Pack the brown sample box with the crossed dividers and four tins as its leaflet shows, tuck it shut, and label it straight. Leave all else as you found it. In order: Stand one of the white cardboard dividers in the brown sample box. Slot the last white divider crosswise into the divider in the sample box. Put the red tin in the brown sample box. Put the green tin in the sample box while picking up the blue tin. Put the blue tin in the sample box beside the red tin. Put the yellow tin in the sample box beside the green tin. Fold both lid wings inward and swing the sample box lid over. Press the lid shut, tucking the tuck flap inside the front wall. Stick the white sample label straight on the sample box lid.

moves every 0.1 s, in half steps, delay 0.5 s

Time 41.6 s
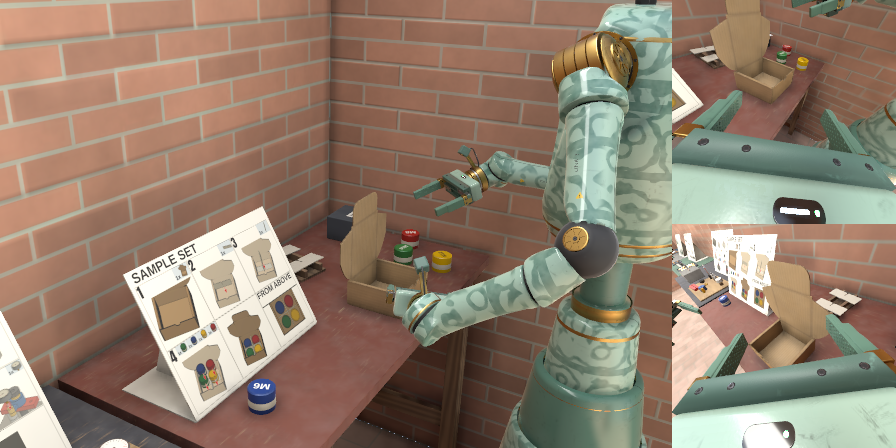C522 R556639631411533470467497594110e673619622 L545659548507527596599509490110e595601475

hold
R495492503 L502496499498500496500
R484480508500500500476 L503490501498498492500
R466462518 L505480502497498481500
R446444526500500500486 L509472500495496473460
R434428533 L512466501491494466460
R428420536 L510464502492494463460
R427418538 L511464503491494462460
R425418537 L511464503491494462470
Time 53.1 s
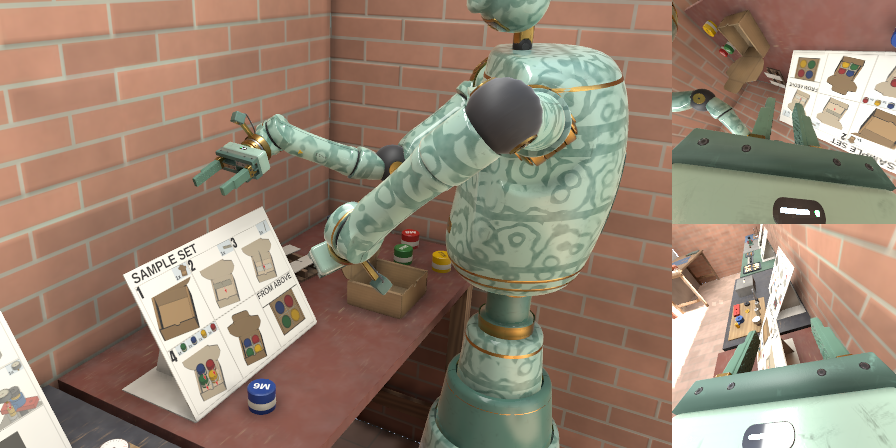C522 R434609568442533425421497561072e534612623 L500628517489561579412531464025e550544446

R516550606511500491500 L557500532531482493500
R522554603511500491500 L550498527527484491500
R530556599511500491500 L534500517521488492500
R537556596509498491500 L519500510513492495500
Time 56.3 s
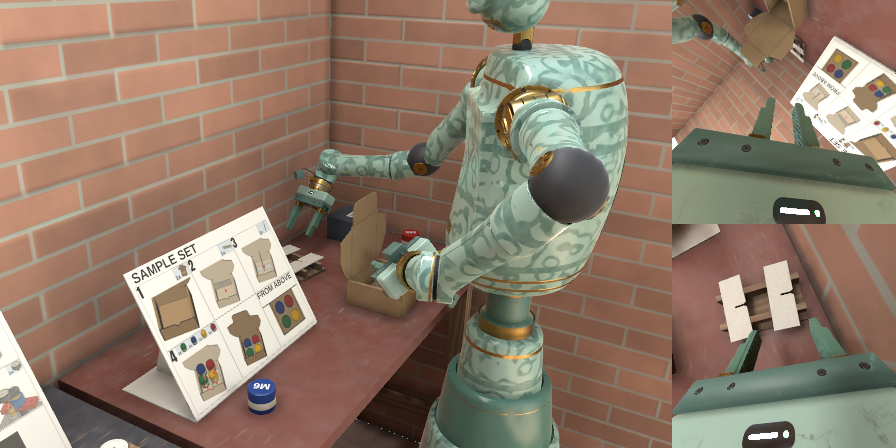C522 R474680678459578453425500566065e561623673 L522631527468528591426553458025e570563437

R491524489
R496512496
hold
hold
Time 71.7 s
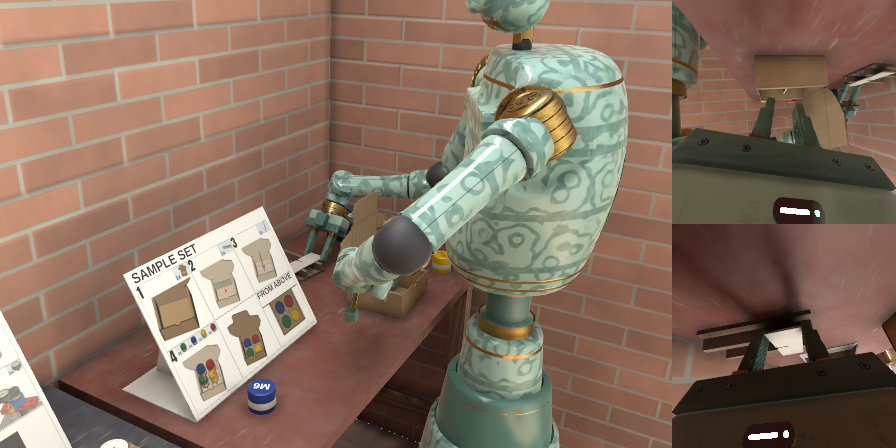C522 R486692660465581453580500441045e573633664 L523671576524555580417470546026e528602474

R510416419489492493500 L476492399501490532500
R508420414487492493500 L481494428500492522500
R507420410487492491500e476494500 L486496454499494514500
R505422410489492491500e468492495 L494498479499498508500
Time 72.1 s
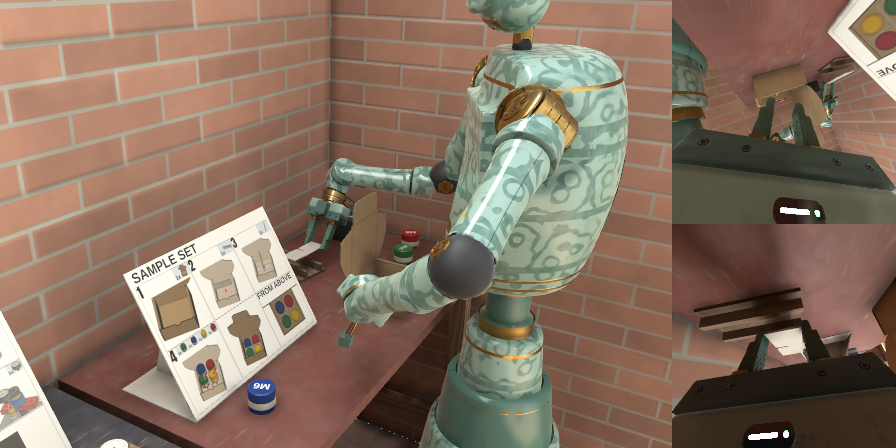C522 R487680656466581452581499441045e576633666 L517669553506550586424446536026e546600456

R503422408489494489500e460488496
R501424408489494489500e452484495
R501428406489494487500e447482491
R499428403491494487500e439480484
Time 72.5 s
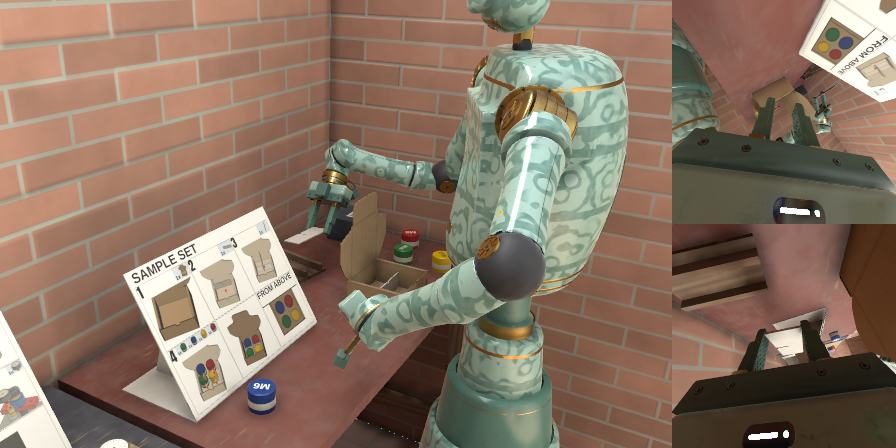C522 R489663640472579445583492445045e576632667 L512667533489549587436430531026e559595447

R497428403491496485500e436476480
R497430403491496485500e432472473
R495432403494498483500e431468467
R496434401494498483500e430464459
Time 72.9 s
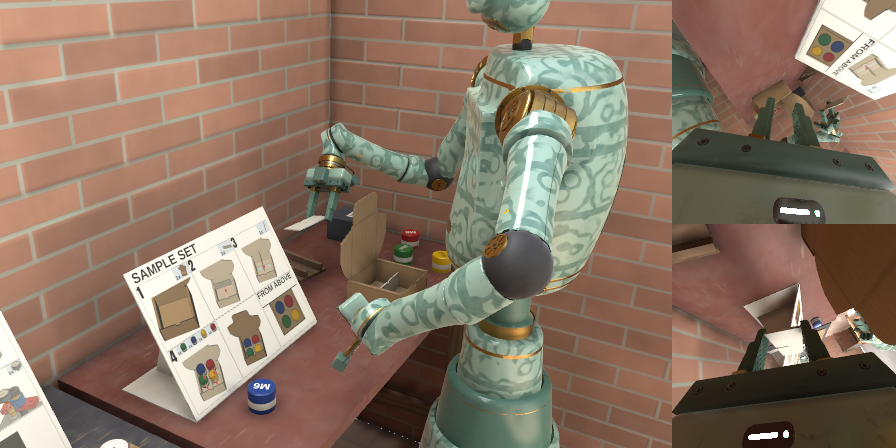C522 R490649623479577440584483449045e568630666 L511667531487548586438428531026e560594446

R496434401496500483500e430462453
R495440407496500481500e437460450
R496444415498500484500e445458450
R498456436497500488500e460466460
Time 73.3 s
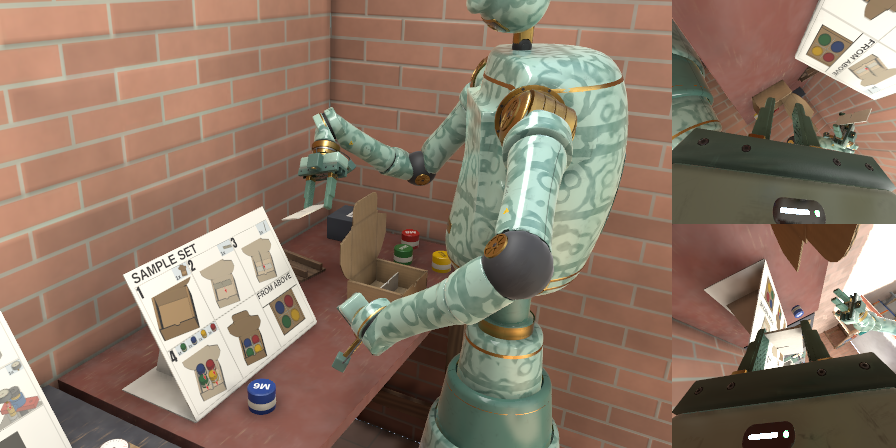C522 R490632601490575434583470454045e555625662 L511667531487548586438428531026e560594446

R498472458499502492500
R500486480
hold
hold
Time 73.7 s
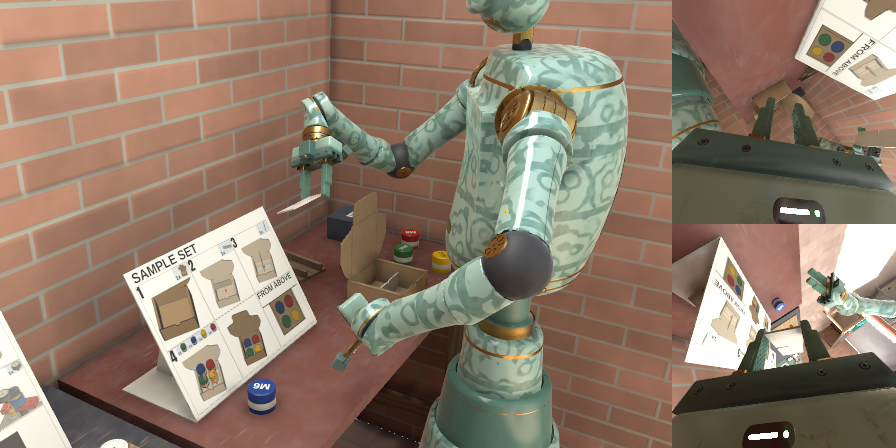C522 R489619580500573432579458455045e540617652 L511667531487548586438428531026e560594446

hold
hold
R500492500e494480520 L500492500e502494500
R500478500e490452537 L500478500e504482500
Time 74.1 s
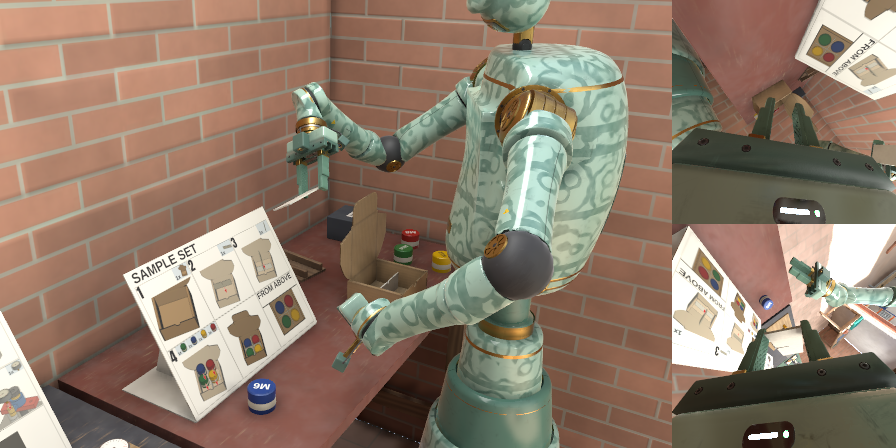C522 R489613570505573432576453455045e534612646 L511667531487548586438428531026e560594446

R500464502e490430543 L500464500e506470501
R502452502e492420537 L502454500e508462501
R502444502e491416533 L502446500e508454499
R500448500e496426524 L502450500e506456499
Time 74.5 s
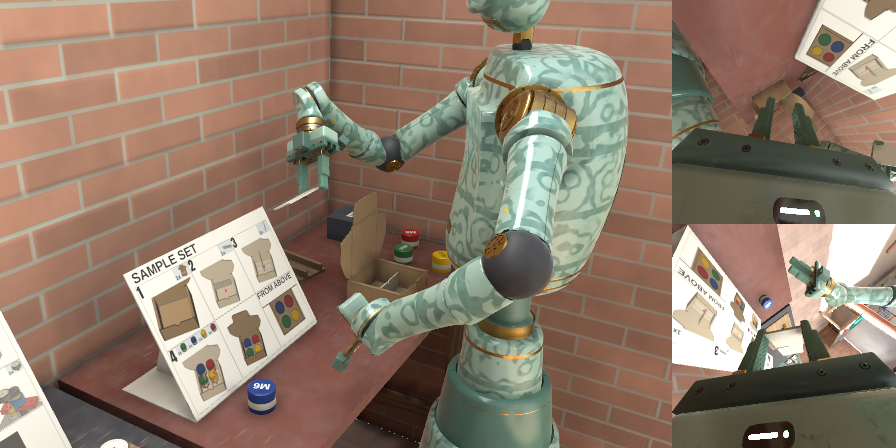C522 R489613570505573432576453455045e534612646 L511667531487548586438428531026e560594446

R500456500e499438514 L500456500e506460501
R500454500e499438512 L500456500e506460501
R502458500e501442510 L500458500e504462502
R502458500e501442510 L502458500e504460502
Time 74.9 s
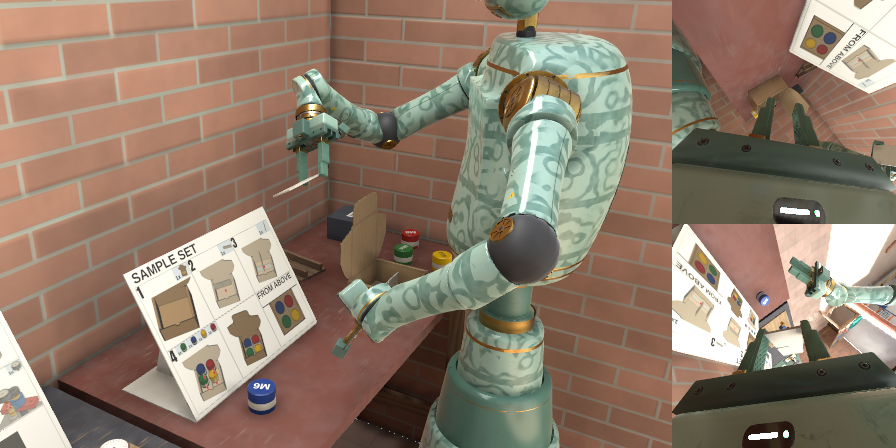C522 R489604570505573432576453455045e532599654 L511659531487548586438428531026e562588446

R500454502e501440510 L502456500e504458500
R500454502e499442508 L500456500e504460500
R500458500e499444508 L500458500e504462500
R500462500e501448506 L502462500e504464502
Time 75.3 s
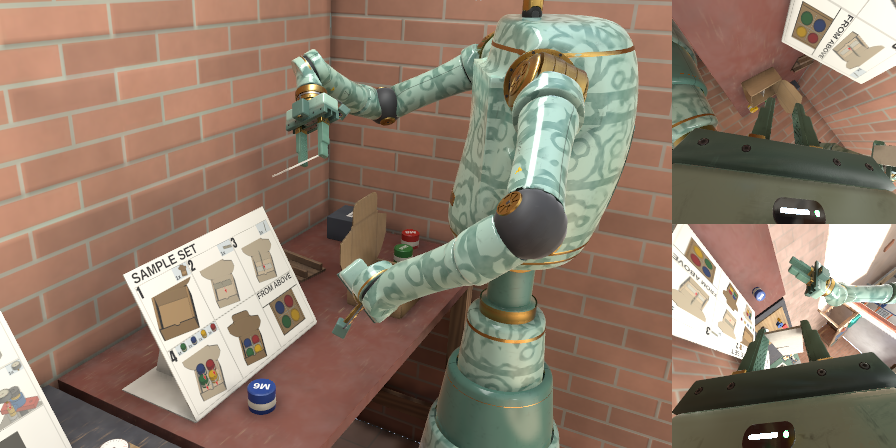C522 R489596570505573432576453455045e531584658 L511650530487548586438428531026e563579446

R500464500e501446508 L500462500e504464502
R500468500e501450508 L500468500e504468504
R502478502e501460508 L500480500e504480504
Re501478506 L502492500
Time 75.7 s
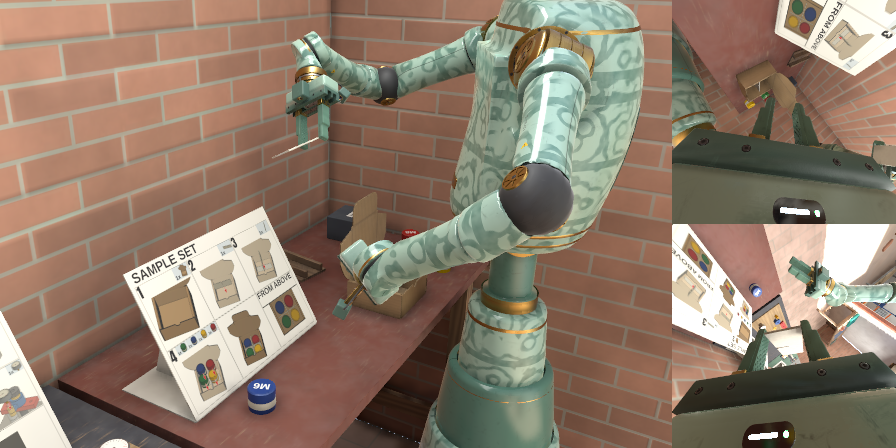C522 R489585570505573432576453455045e531571659 L511640531487548586438428531026e564571446

hold
R500500498
hold
hold
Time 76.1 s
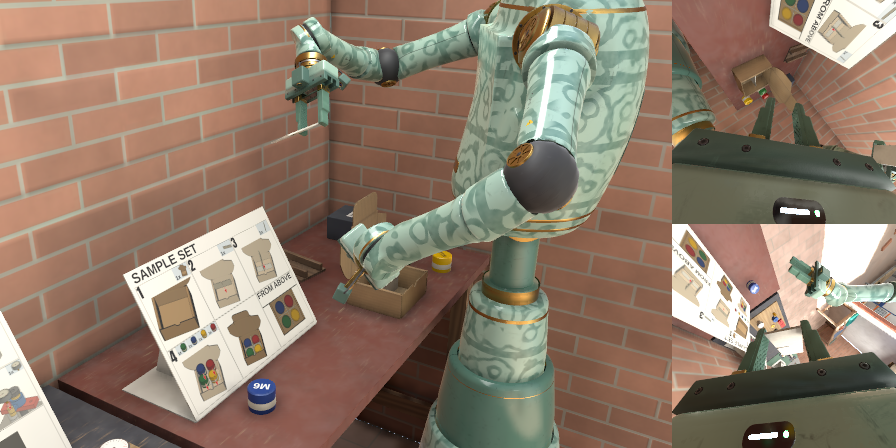C522 R489579570505573432576453455045e531560661 L511633530487548586438428531026e564564447

B498499497
B492496485
B482491466
B473487450
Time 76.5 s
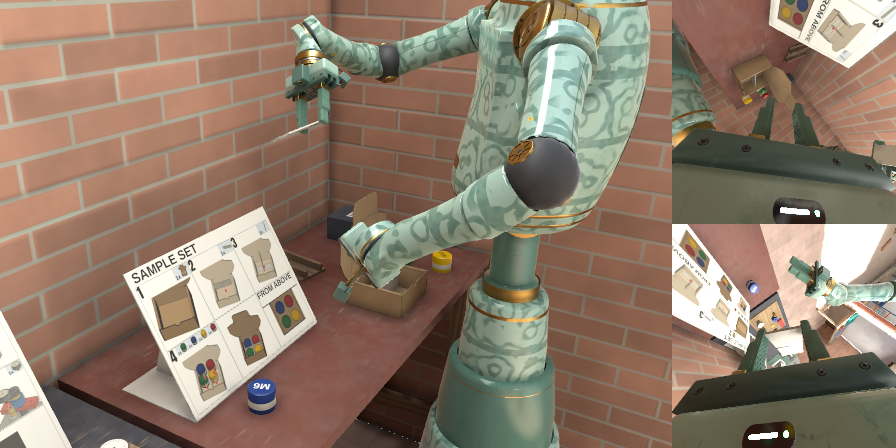C522 R489578570505573432575452455045e531558662 L511633530487548586438428531026e565563447

B469485444
B470485446
B476488456
B486493473
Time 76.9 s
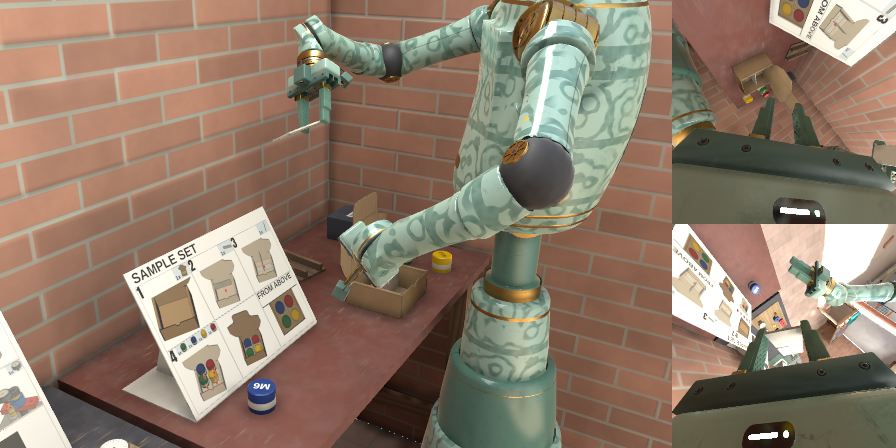C522 R489579572504573432575452453045e534558663 L511633532488548587438428532026e564563449

hold
hold
hold
R502498502
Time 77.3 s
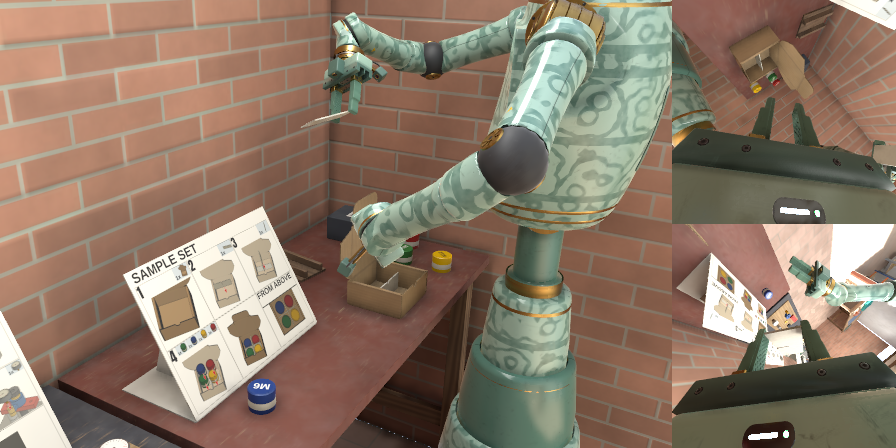C522 R505578594493573432567453443045e561558676 L520632551501549587444428541026e558563460

hold
hold
hold
hold
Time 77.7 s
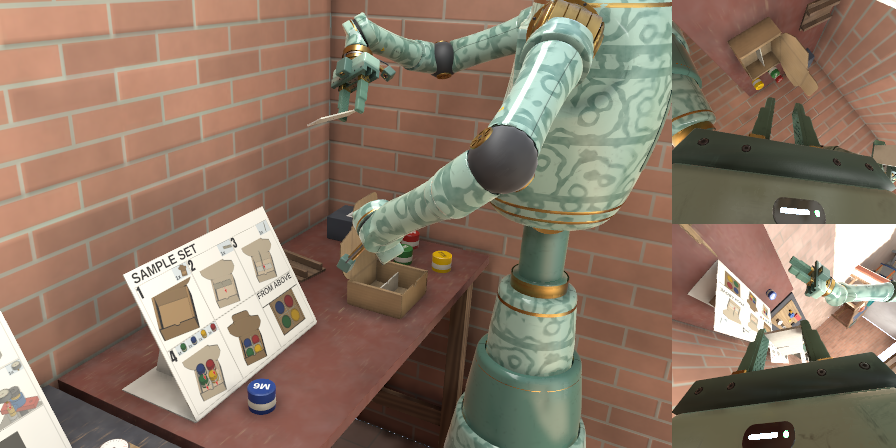C522 R508578599490573432564452440045e569558679 L521633556506548587446428543026e556563463

hold
hold
hold
R502504498
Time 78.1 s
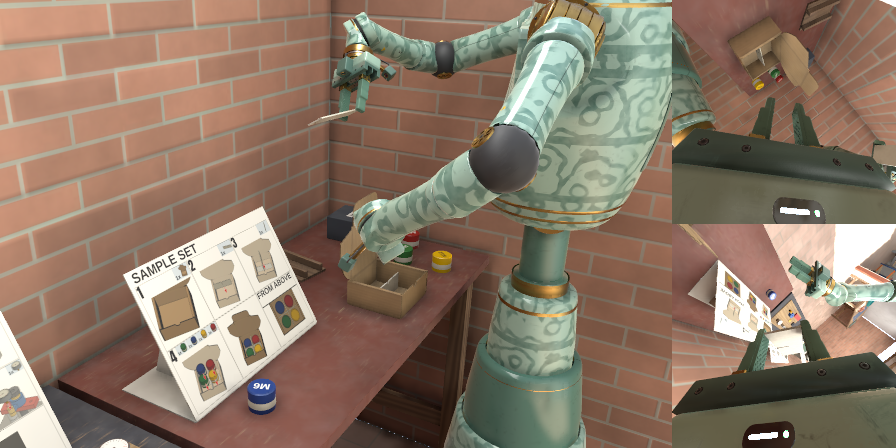C522 R509578600490573432564453440045e569558679 L522633556505548587446428543026e556563463

R507510495498500498500
R519530488493500495500
R530552480487498493500
R541574471483498490500
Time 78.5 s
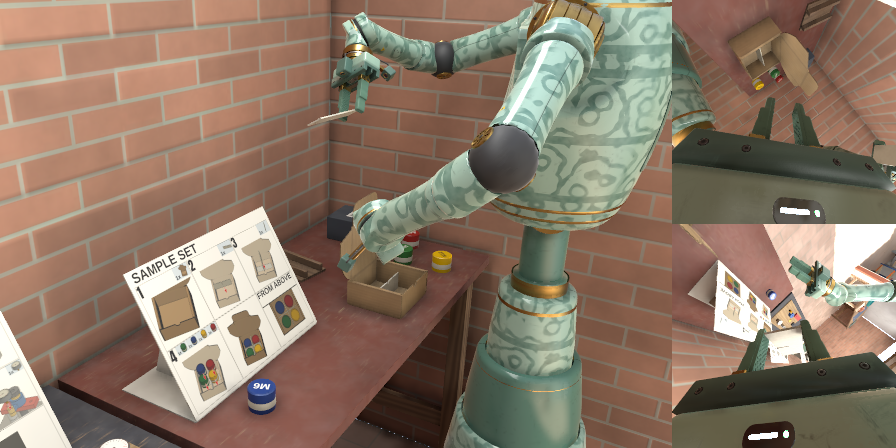C522 R508578600490573432564453440045e569558679 L522633556505548587446428543026e556563463

R544588465482498488500
R546598462485496490500
R542600463487496491500
R538602465491496491500
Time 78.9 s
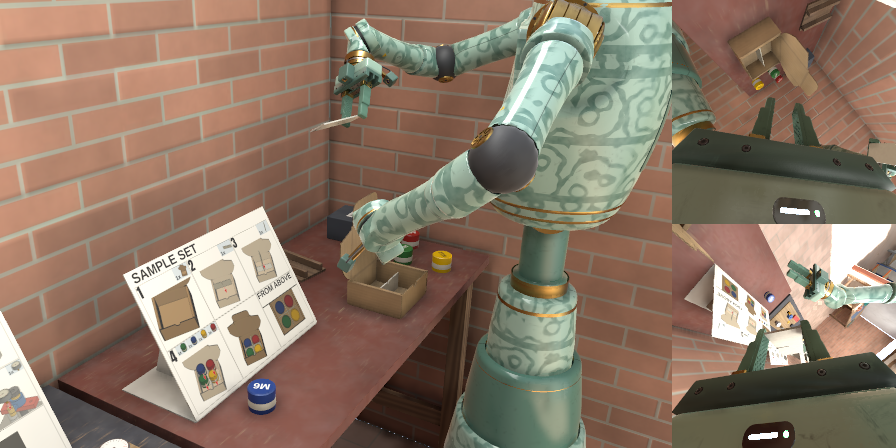C522 R511583598492571430563449441045e570560679 L522633556505548587446428543026e556563463

R536604468495496491500
R532606468497498492500
R531606470499498494500
R529598470500498496500
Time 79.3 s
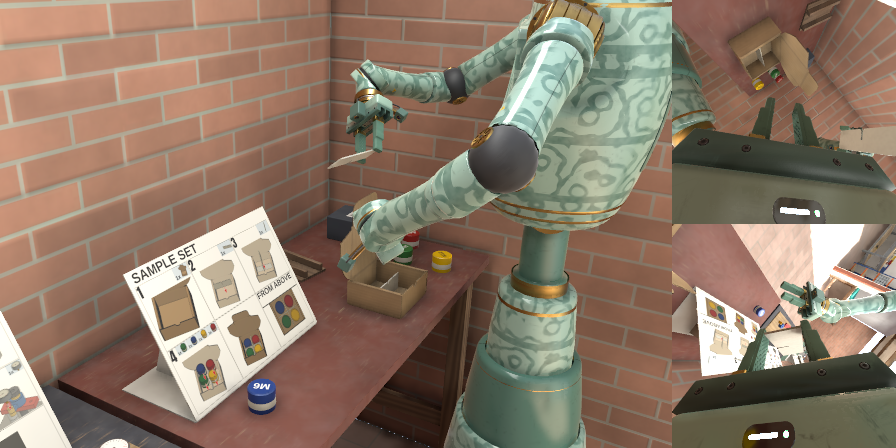C522 R520601590499562422560438450045e578574676 L522633556505548587446428543026e556563463

R525584477502500496500
R518560484
R511536491
R504514498502500500500
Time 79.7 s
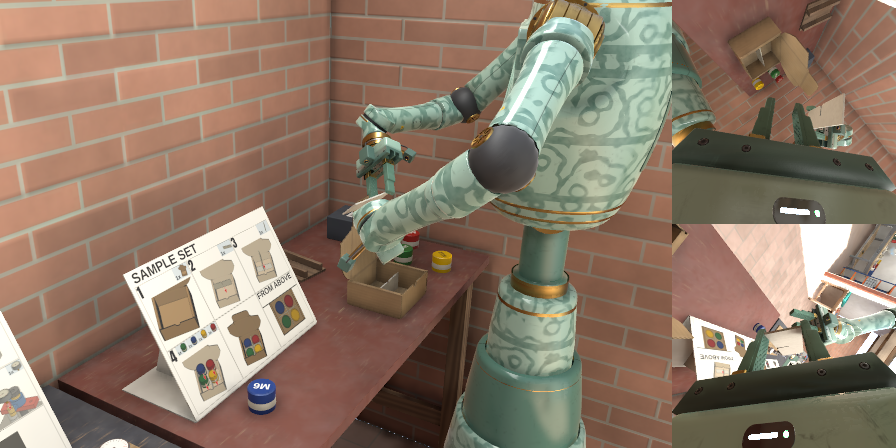C522 R527624583505559419557432454045e584585669 L522633556505549587446428543026e556563463

hold
R500498500
hold
hold
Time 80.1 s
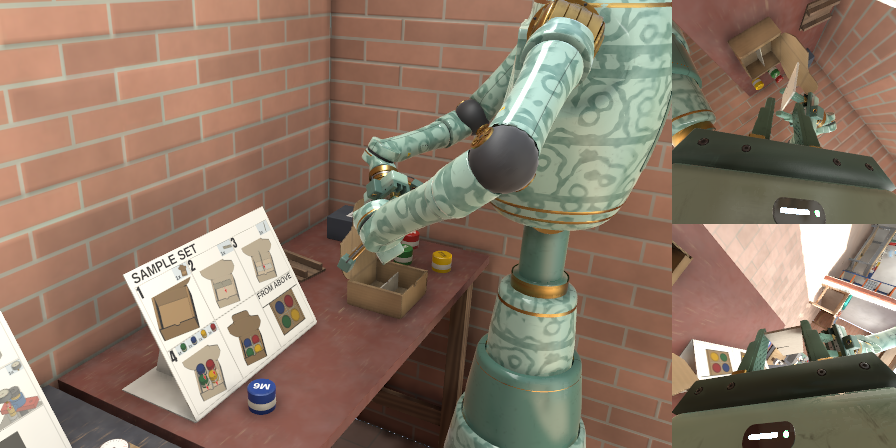C522 R532639579507559419556431454045e588591661 L522633556505548587446428543026e556563463

hold
hold
hold
hold
hold
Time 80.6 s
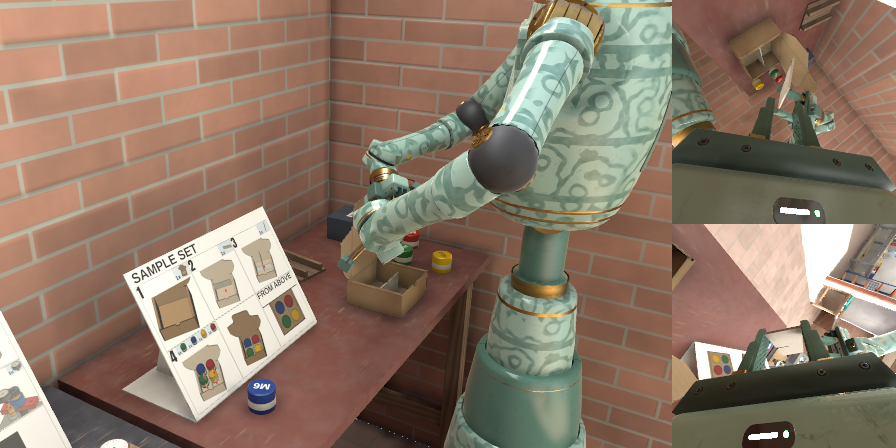C522 R532640578507559420556431454045e588591660 L522633556505548587446428543026e556563463

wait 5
L500500500
hold
hold
L500498500
hold
hold
L501504508
L500508516
L499516528
L498522536
L498522534500498498500
L499516528
L500510516
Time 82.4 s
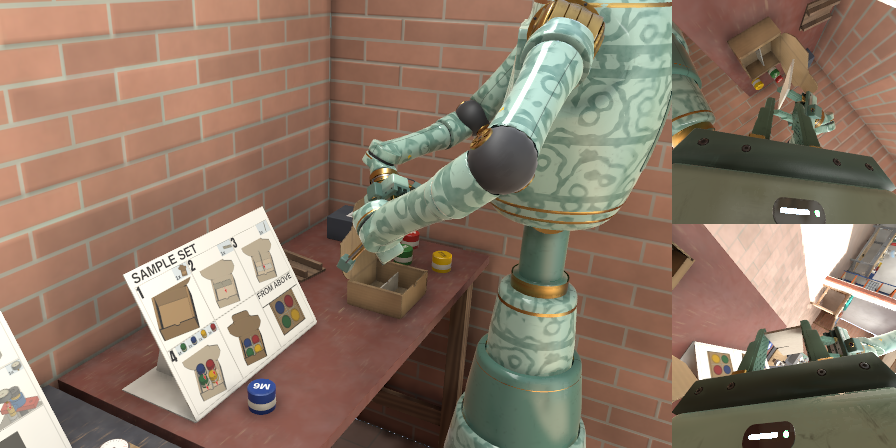C522 R532640578507559420556431454045e588591660 L521633557506548587446428543026e556563463

L501504508
hold
hold
L502498500500500500484
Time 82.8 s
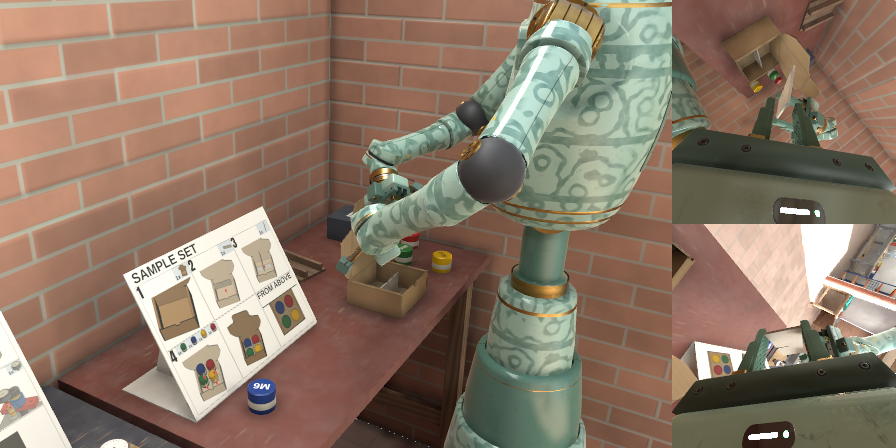C522 R532640579507559420556431454045e588591660 L521637564506548587445428543026e554568468

hold
hold
L500500500
L500500500500500500490
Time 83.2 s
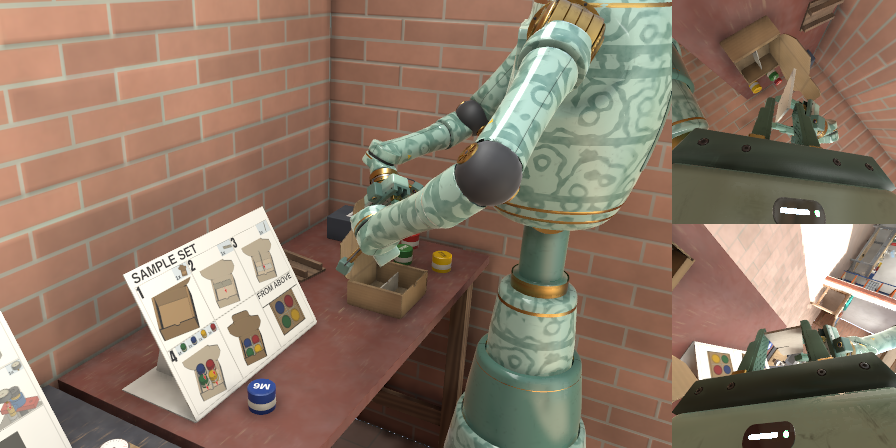C522 R532640578507559420556431454045e588591660 L521638565505548587445428543026e553570470

hold
hold
hold
hold
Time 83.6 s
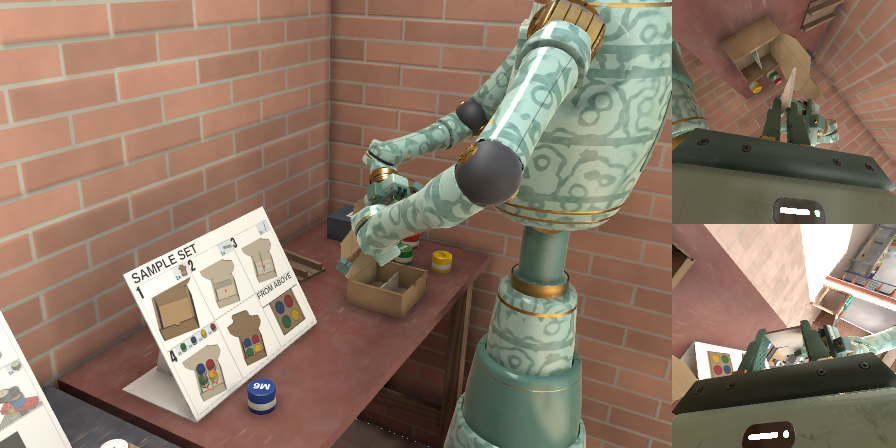C522 R532640578507559420556431454045e588591660 L521638565505548587445428543010e553570470

hold
R502500500500500500519
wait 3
R500496502
R499494506
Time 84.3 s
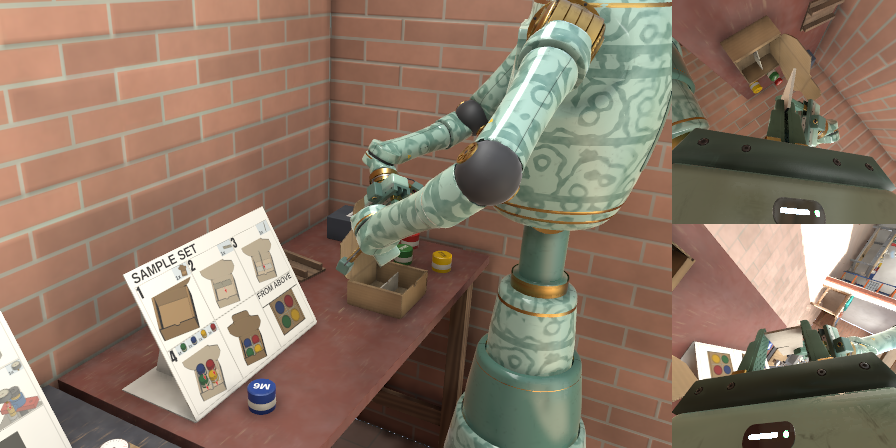C522 R532640579508559420556431454045e588591660 L521638565506549587446428543002e553570470

R498484520
R497470539
R496462551 L502500502
R496462553 L504502504500496496500
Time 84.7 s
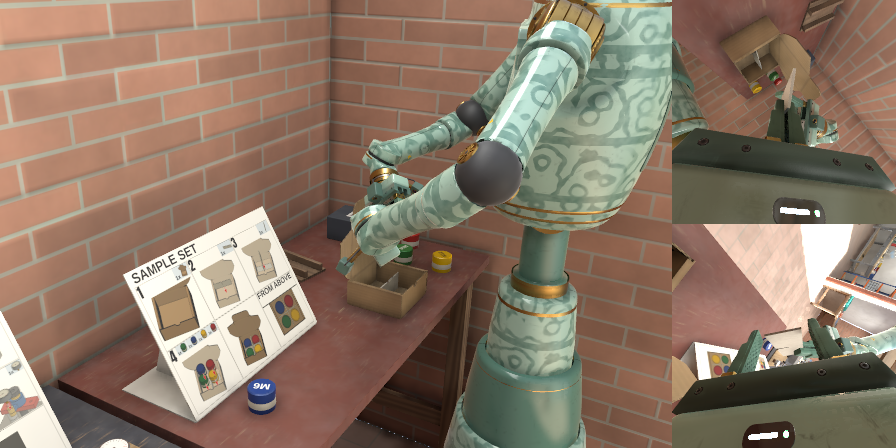C522 R532640578508559420556431454064e588591660 L521638565505548587445428543002e553570470

R497470539 L507506505497490490500
R498484520 L513512511496484484500
L518518514494478481500
L522520518493472477500
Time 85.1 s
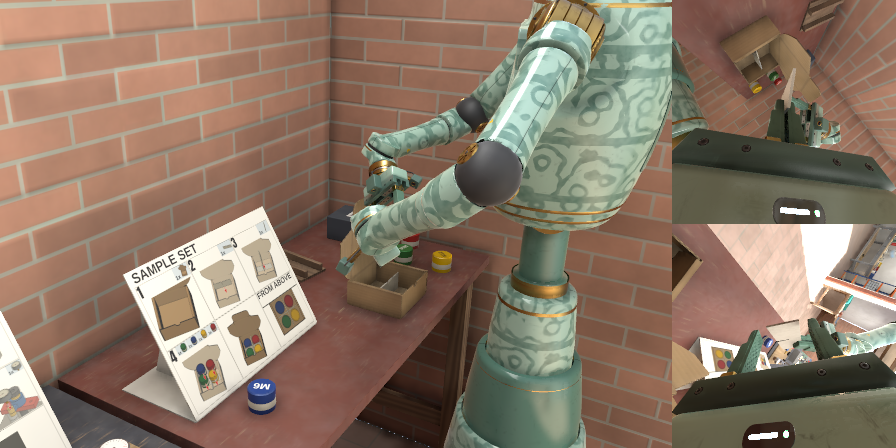C522 R532637583507559420556431454064e588590664 L521638565505548587445428543002e553570470

L523520521493470477500
L523520525493470477500
L523518527495468478500
L524516529495466478500
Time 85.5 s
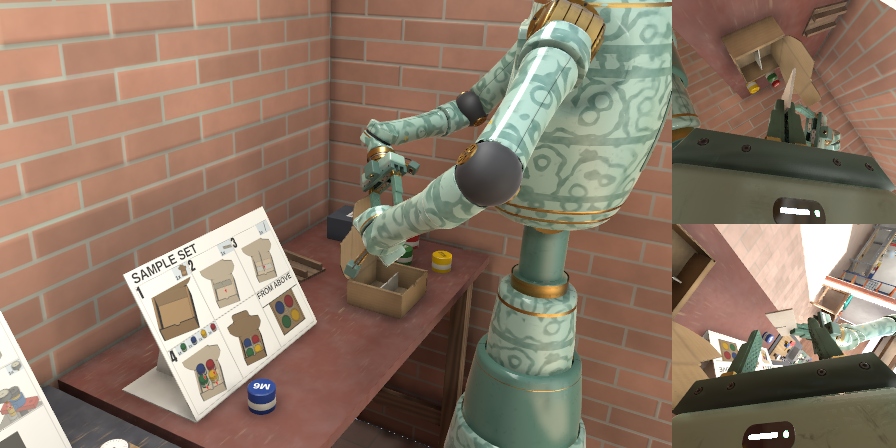C522 R531631591507560420556431454064e589587671 L522640566503549587438433540002e554570470

L524518531495466478500
L524518531496466480500
L524518531498466482500
L524516533500464482500
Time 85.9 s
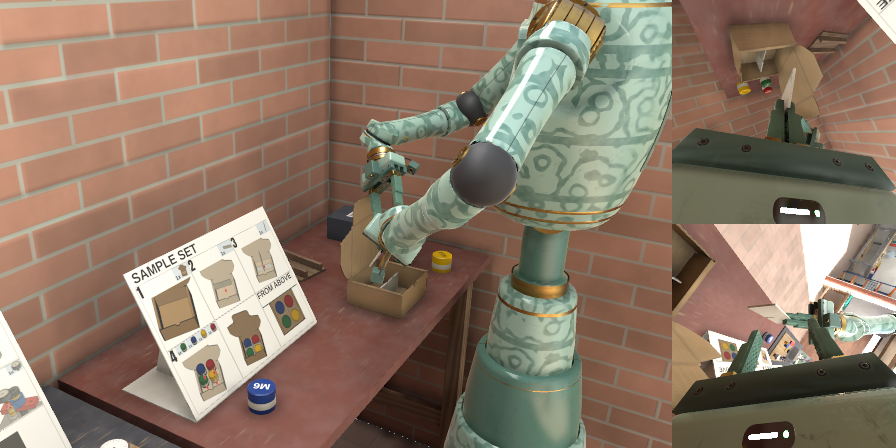C522 R531631591508559420556431454064e589587671 L527644571494554584421446528002e552571471

L524516533500464484500
L520516536500464484500
L519516538502462486500
L517518538502462486500
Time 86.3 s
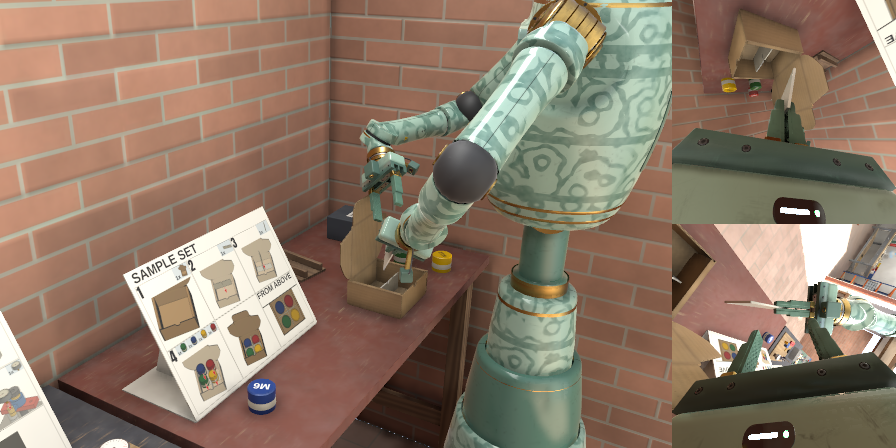C522 R531631591508559420556431454064e589587670 L532648578480558579408461506002e547571477

L514518537503462488500
L512518535505464487500
L512520537505462487500e542548549
L510522537505462487500
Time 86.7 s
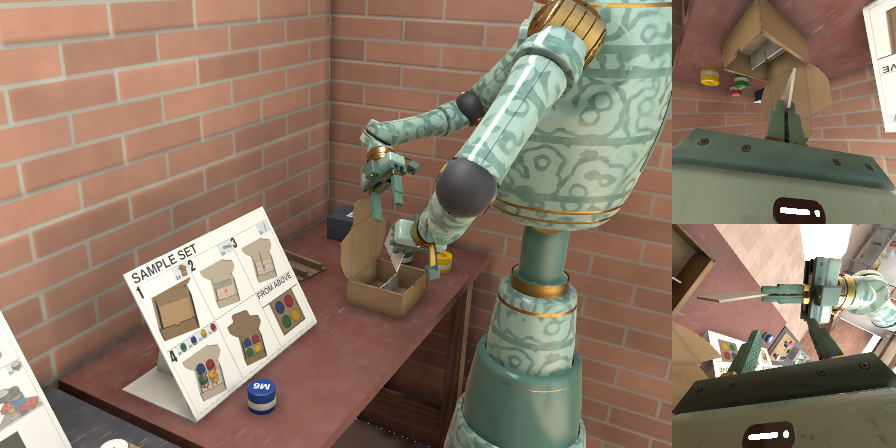C522 R531631591508559420556431454064e589587670 L536652585469561573405472484002e549580483

L508524537505462487500
L506526536505462487500
L504530536503462490500
L502532534503462490500
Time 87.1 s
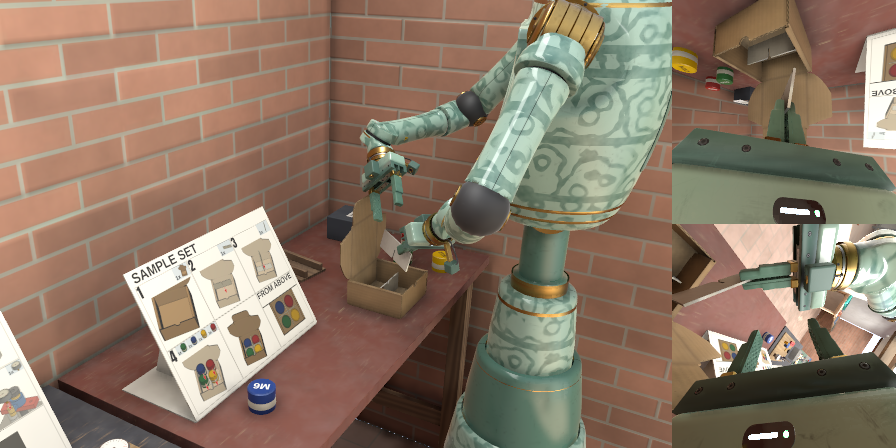C522 R531631591508559420556431454064e589587670 L539656594455563563412483455002e557591492

L502534532503464488500
L499532528501468488500e530514565
L499526522501476492500
L498516514501486494500
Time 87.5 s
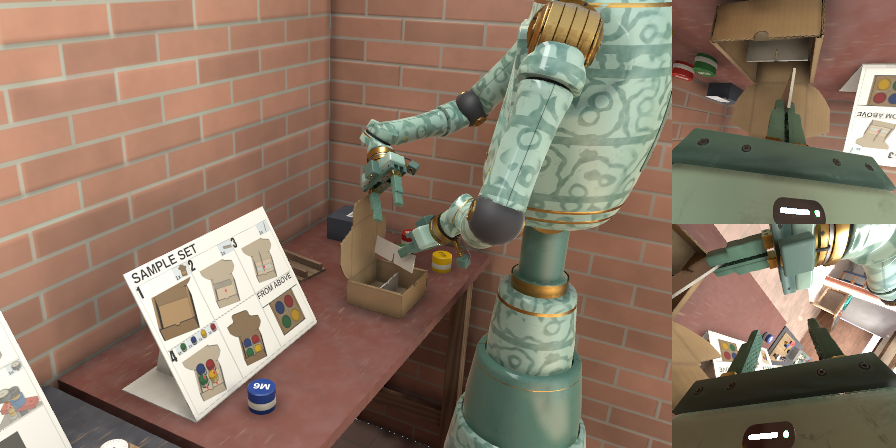C522 R531631591508559420556431454064e589587670 L541661602445566552427492432002e567600504

L501508506500494496500
hold
hold
hold
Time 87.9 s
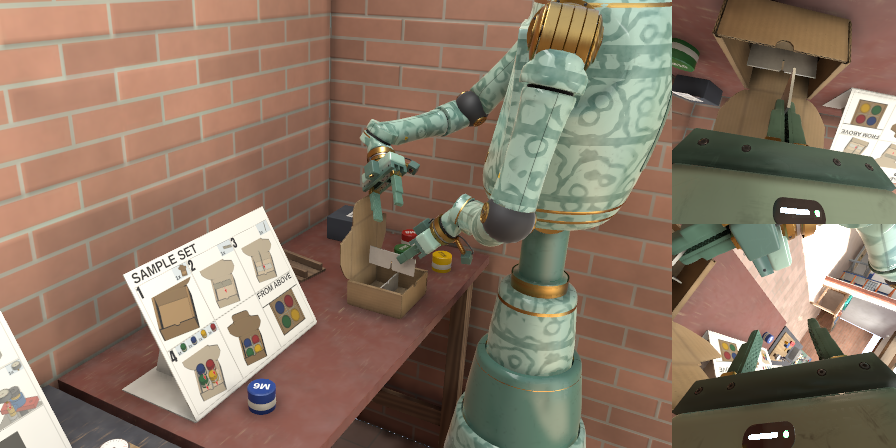C522 R531631591508559420556431454064e589587670 L540668609439569538446499416002e576605518

L499504506
L497510510502498500500
L498518514
L498526514
L499530510
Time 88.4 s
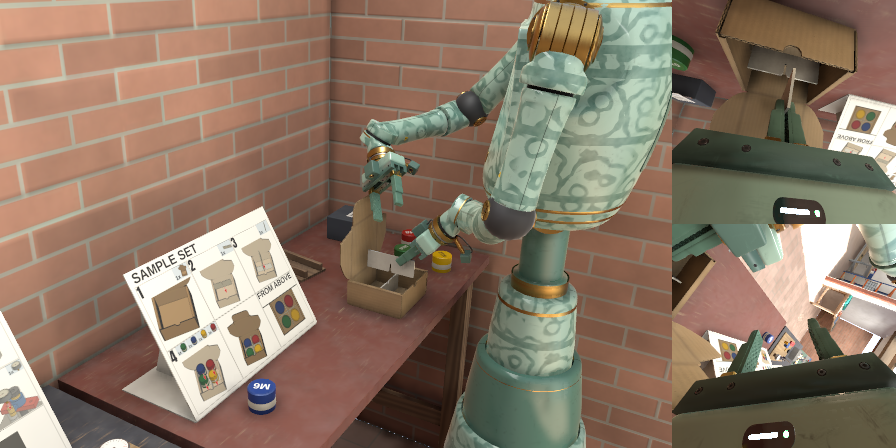C522 R531631591508559420556431454064e589587670 L540670610439571535450500414002e578605523

L500528502
L502524500
L502522500
L500522500
